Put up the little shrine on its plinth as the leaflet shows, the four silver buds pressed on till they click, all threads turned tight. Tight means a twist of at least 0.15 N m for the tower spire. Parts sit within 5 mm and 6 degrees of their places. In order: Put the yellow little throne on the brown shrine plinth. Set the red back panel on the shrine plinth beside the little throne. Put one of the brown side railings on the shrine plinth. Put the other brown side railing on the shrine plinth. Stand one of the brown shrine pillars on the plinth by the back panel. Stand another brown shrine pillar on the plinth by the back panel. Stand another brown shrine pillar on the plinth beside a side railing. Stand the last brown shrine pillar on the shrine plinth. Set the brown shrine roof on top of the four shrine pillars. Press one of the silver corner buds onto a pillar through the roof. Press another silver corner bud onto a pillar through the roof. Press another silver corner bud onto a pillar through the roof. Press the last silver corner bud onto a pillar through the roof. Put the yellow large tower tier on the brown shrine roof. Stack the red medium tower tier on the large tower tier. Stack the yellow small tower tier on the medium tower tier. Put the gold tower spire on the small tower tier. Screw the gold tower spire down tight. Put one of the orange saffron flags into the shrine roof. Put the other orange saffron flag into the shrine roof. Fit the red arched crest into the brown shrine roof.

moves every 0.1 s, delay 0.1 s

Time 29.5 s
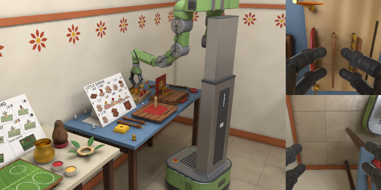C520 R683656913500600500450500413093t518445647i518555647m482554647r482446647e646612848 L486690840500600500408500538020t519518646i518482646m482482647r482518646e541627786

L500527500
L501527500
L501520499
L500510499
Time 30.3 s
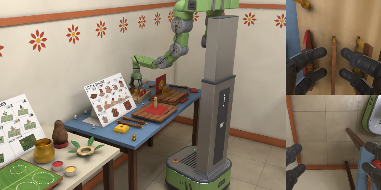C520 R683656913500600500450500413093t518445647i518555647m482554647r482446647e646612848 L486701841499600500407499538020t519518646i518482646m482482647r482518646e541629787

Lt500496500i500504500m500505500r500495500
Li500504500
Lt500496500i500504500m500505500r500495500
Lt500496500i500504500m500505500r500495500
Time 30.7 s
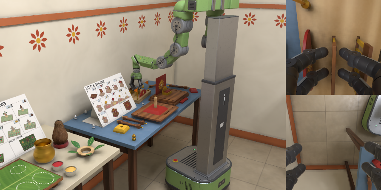C520 R683656914500600500450500413093t518445647i518555647m482554647r482446647e646612848 L486701841499600500407499538014t519515646i518485646m482486647r482514646e541629787

Lt500496500i500504500m500505500r500495500
Lt500496500i500504500m500505500r500495500
Lt500496500i500505500m500501500r500499500
L500500499t500498500i500505500
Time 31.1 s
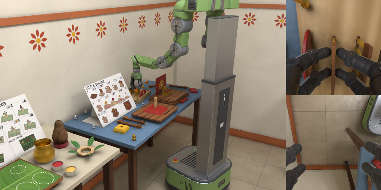C520 R683656913500600500450500413093t518445647i518555647m482554647r482446647e646612848 L486701841499600500407499538005t519510646i518489646m482490647r482510647e541629787

Lt500496498i500507497m500509496r500492496
Lt500486493i500521489m500524488r500476488
Lt500476486i500532478m500535477r500465477
L500498499t500474484i500535475m500538474r500462474
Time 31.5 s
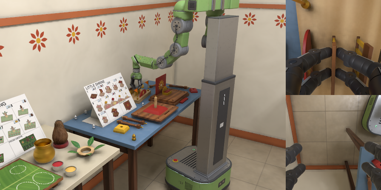C520 R683656913500600500450500413093t518445647i518555647m482554647r482446647e646612848 L486701841499600500407499538001t519509646i518492646m482492646r482509646e541629787

L500491499
L500483499r500463475
L500478499t500476485
L501475498500498500500
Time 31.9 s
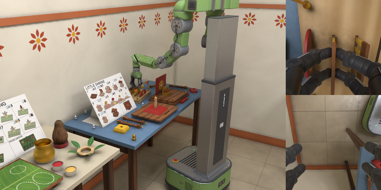C520 R683656914500600500450500413093t518445647i518555647m482554647r482446647e646612848 L486697841499600500407499538000t519508645i518492646m482492646r482508646e541629786

L504466493501492501500
L509457487502484502500
L519456477502477504500e522500478
L529460468502473505500
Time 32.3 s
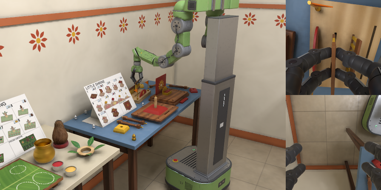C520 R683656914500600500450500413093t518445647i518555647m482554647r482446647e646612848 L488683838497600502403496526000t519508645i518492646m482492646r482508646e545627783

L537469462502472505500
L542478461501472504500
L546487462500473504500
L550493465499474504500
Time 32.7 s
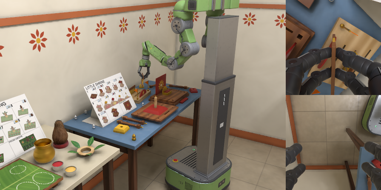C520 R683656913500600500450500413093t518445647i518555647m482554647r482446647e646612848 L503669824487599502402488485000t519508645i518492646m482492646r482508646e561627767

L553500470498473504500
L555506477498471505500
L555513486498470505500
L553519495497470504500
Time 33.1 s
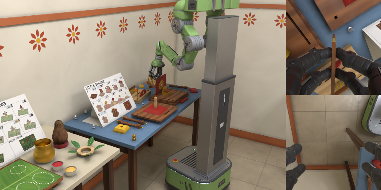C520 R683656913500600500450500413093t518445647i518555647m482554647r482446647e646612848 L526668811479598494417479448000t519508645i518492646m482492646r482508646e573622748

L546525506496471504500
L539530516497474503500
L530534521498484501500
L521535520499493500500
